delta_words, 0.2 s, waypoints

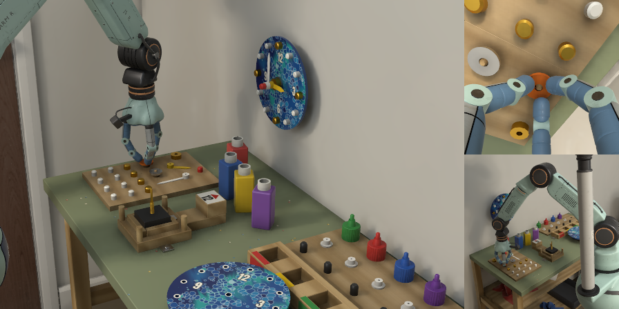R -199 741 1655, 1 100 1, -43 0 90, 16, tips 0 -17 147, 12 7 148, -15 8 147. Base. Camera 779, 0 41 91, 100 -1 0

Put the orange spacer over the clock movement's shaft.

R right 1 up 9 near 1 tipaway 0 close 15t500511495i486492492m513492493 B500500500
